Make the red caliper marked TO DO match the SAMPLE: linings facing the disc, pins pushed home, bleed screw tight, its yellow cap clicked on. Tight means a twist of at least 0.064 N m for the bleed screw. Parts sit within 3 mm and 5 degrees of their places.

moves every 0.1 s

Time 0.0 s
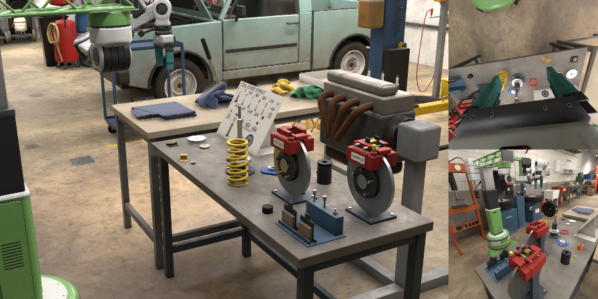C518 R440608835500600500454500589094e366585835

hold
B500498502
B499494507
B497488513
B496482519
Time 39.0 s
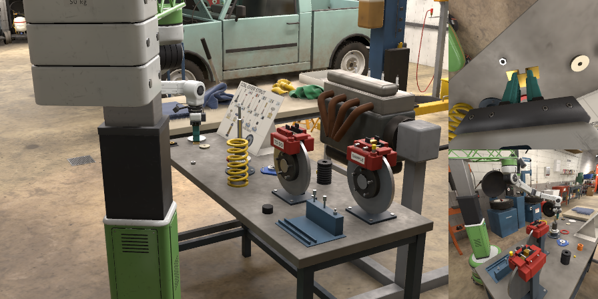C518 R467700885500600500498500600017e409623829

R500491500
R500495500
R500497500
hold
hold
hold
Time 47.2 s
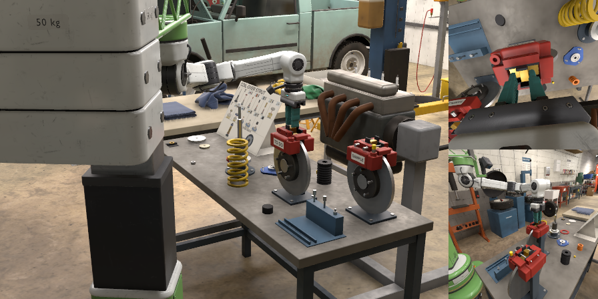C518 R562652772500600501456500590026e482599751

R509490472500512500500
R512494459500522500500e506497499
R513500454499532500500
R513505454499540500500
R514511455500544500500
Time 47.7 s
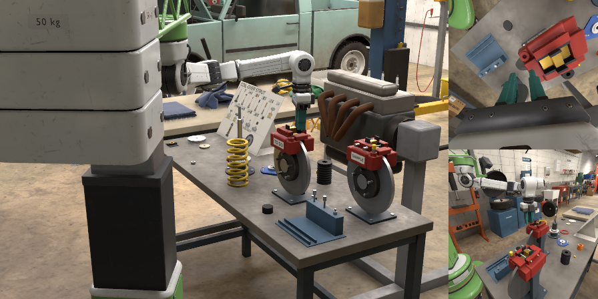C518 R567650752500600500502500600026e485600750

R513515457500545500500
R512521459500545500500e514507493
R510528463500545500500e514508493
R509534467499545500500e513511492
R508538473499545500500
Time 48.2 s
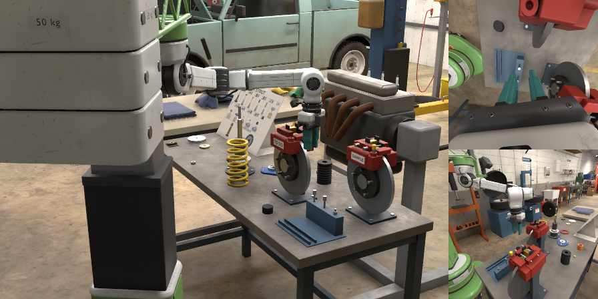C518 R573663731500600500576500565026e492604746

R507541480500542500500
R504543485500537500500
R502539491500526499500
R501532495500515499500
R501523498500507500500
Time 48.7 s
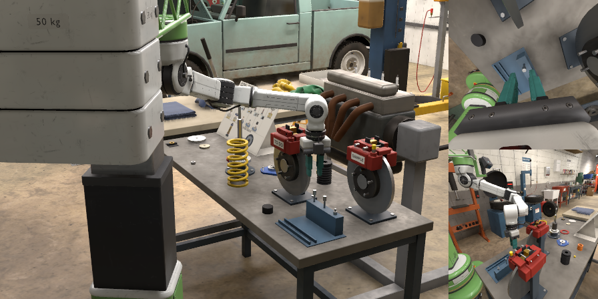C518 R575684724500600500599500514026e495614741

R500516499500503500500
R500509500
R500504500
hold
hold
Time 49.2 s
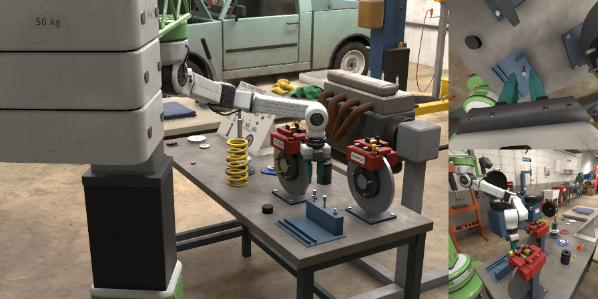C518 R576689723500600500599500511026e496616740

hold
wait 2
R500510500e502502498
R500520499e502506496
R500523499
R500518499
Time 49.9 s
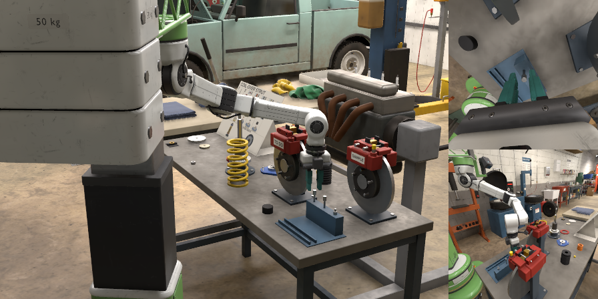C518 R576697723500600500599500511026e497618738

R500512500
R500506500
hold
hold
R500500499500500500474
hold
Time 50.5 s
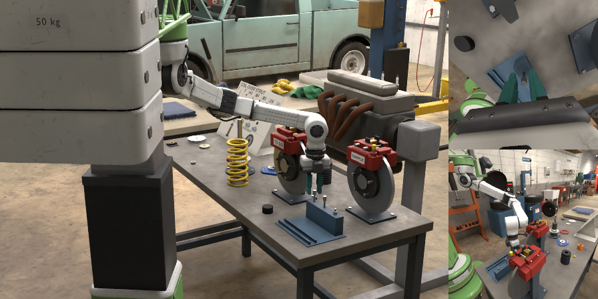C518 R576699723500600500599500511026e497620737

hold
hold
R500499500
hold
hold
hold
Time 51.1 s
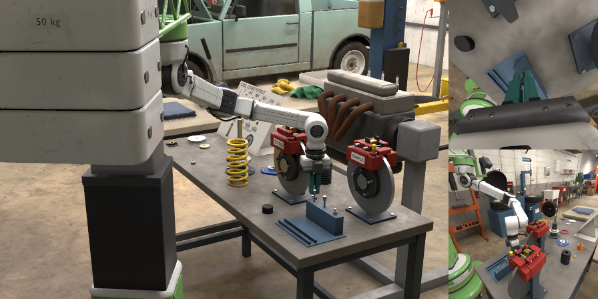C518 R576699723500600500599500511010e497620737

R500489500
R500476500
R500465500
R499459501500501500500
R493457502502504496500e487478516
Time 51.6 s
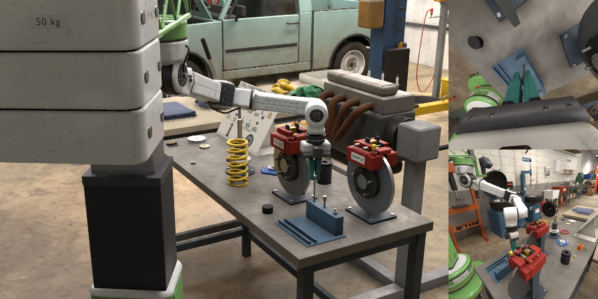C518 R575684723501600500600499510010e495615741

R486460504505507492500
R475474508508511487500
R468488510511516483500
R464494511514518482500
R465494510515517482500
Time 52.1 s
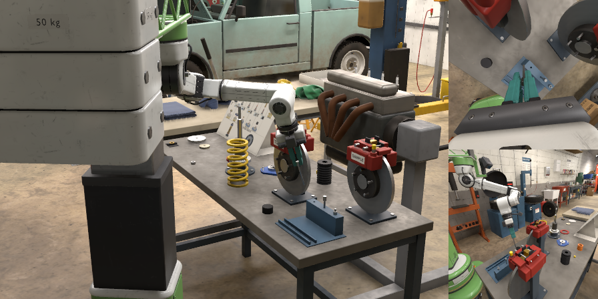C518 R560673728531594516594472481010e470609751

R465493510516516483500
R465492510518516484500e435493500
R468491511519515485500
R471491512520514485500
R474490514521513485500
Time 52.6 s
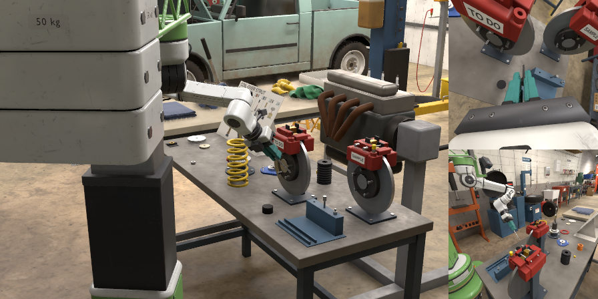C518 R543669734563571531573460445010e435607750

R477488514522512485500
R481486515523511486500
R484486516524509486500
R486485517525508486500
R486485517526507487500
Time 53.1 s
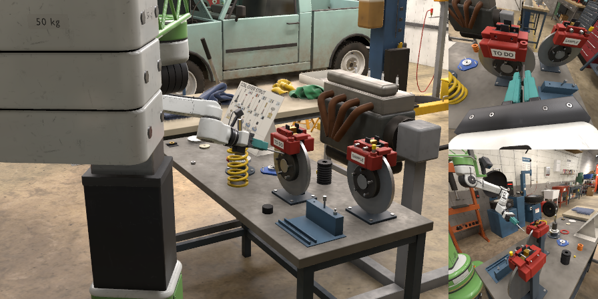C518 R534662743584535541551474418010e408612736

R486485517526505487500
R487485516526503487500
R493487516522502489500
R501491515517501492500
R507496512509500496500
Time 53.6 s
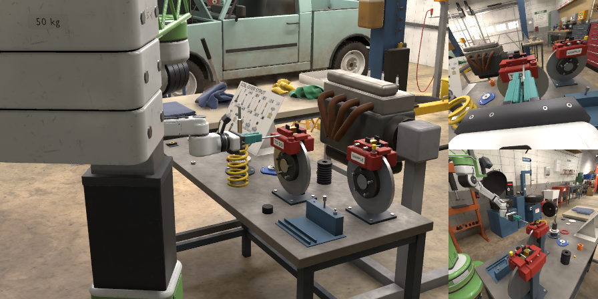C518 R531656751590501544544499410010e396631713

R509499508
R507500504501500500500
R503500502
R501500501
hold
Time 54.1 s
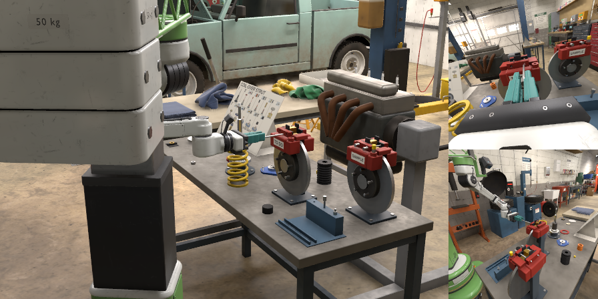C518 R533656753590500544544500410010e399634713

hold
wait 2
R505500500
R510500502
R512500504
R513500505e511502510
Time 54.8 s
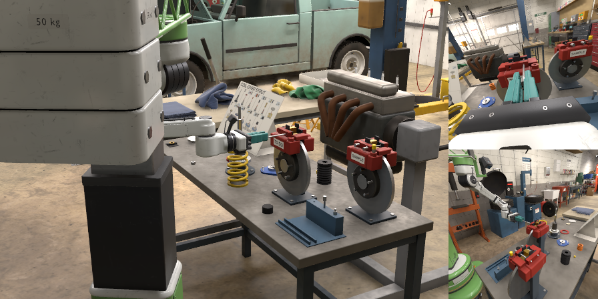C518 R536656754590500544544500410010e402634716

R515500507e514502512
R519500509e518501515
R521499510e520501516
R521499511e520501516
R521500510e520501515
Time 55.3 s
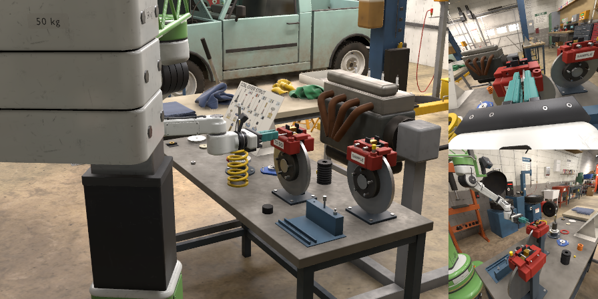C518 R547656759590500544544500410010e411635724

R520500510e520500513
R517499508e517500510
R513499506e513500508
R509500504e508500506
R505499502e505500503
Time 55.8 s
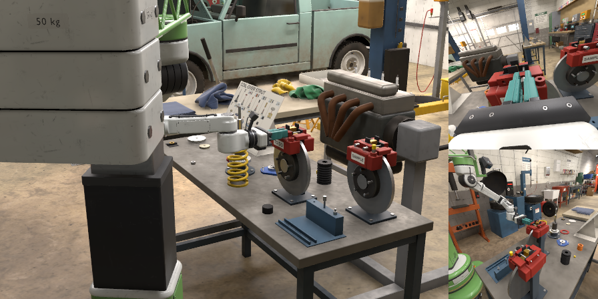C518 R555656763590500544544500410011e420635729

R502499501e502500501
R502499501500500500500e502500501
Re501501500
hold
hold
R501499500500500500510
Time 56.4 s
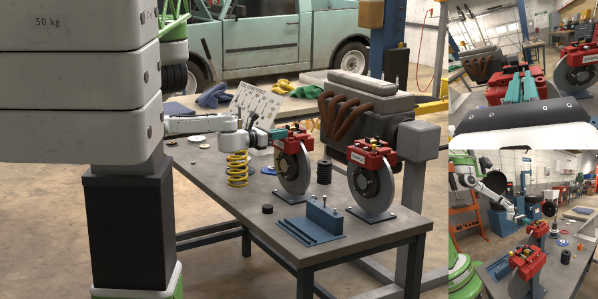C518 R555656763590501544544500410010e420635729

hold
hold
R501500500
hold
hold
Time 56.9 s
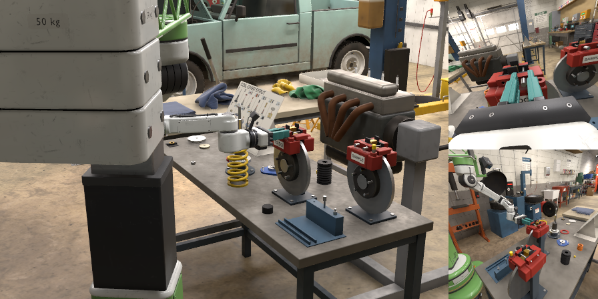C518 R555656763590501544544500410020e420635729

hold
R490500495
R481500490498500501500
R480502483490499505500
R485506477481499509500
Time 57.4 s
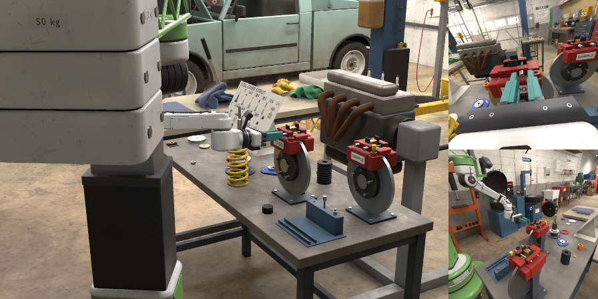C518 R548657758589510544545493411020e414630730

R489508474477498511500
R492509473475496512500
R494509473475494513500
R495509473475493513500
R496509473475492513500
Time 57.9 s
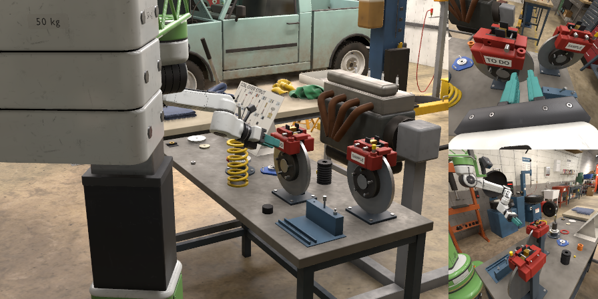C518 R544662744579548539558467425020e420610744

R500509473476491514500e531483518
R506510473477490514500
R513512474478489514500
R520514475479487515500
R526515475480486516500
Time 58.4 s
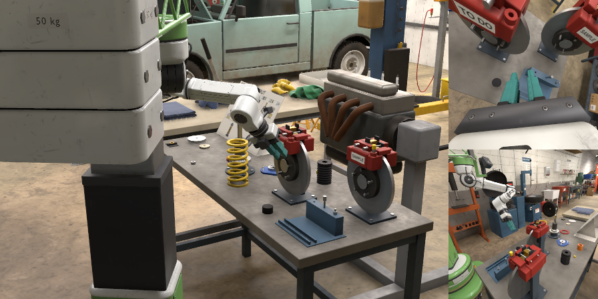C518 R548667731557577529578460452020e442607751

R532515476481486516500
R537516476483485516500
R540517476484484516500
R541517476485484517500
R540516477486484517500
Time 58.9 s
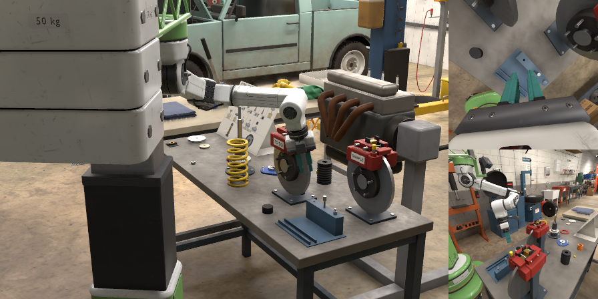C518 R570677717520597510598481492020e480614747

R537517478488485516500
R529519483492488513500
R520520488495491509500
R511518494497495505500
R505515498499498502500e509503493
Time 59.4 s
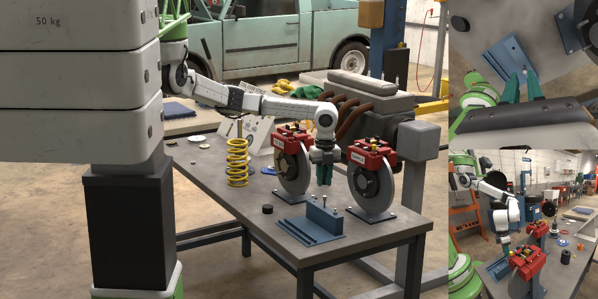C518 R582687710500600500599500510020e503618735

R502509500500499500500
R501505500
R500502500500500500500
hold
hold
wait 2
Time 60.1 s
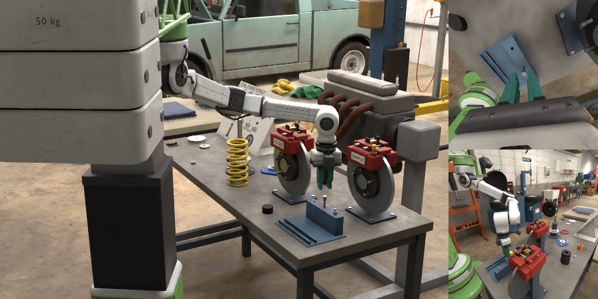C518 R582689710500600500599500511020e504618734

R500510500
R500521500
R500523499
R500517499
R500511500
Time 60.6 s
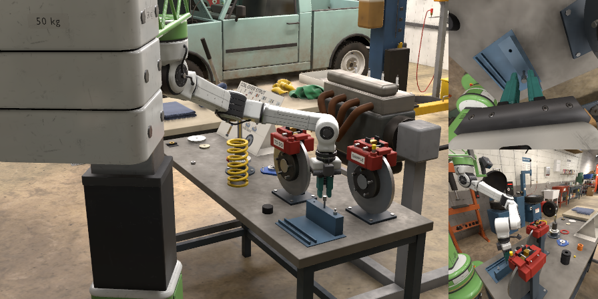C518 R582698710500600500599500511020e504622731

R500506500
R500502500
hold
R500500500500500500480
hold
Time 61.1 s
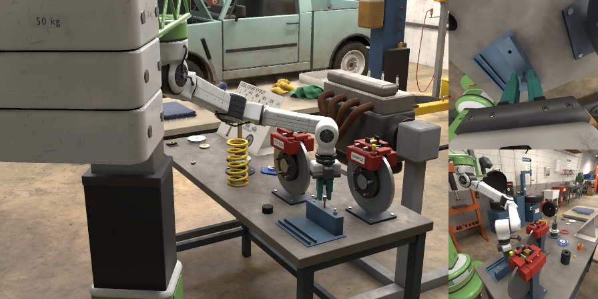C518 R582699710500600500599500511020e504623731

hold
hold
hold
hold
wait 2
R500488499
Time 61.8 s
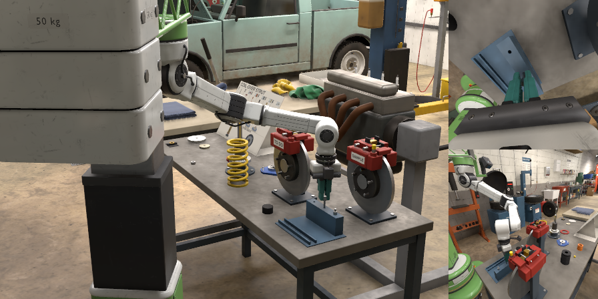C518 R582699710500600500599500511010e504623731

R500476499
R500464500e499482511
R499458501500500500500e500479512
R493455504502503497500e488480517
R484458509504507492500e474482523
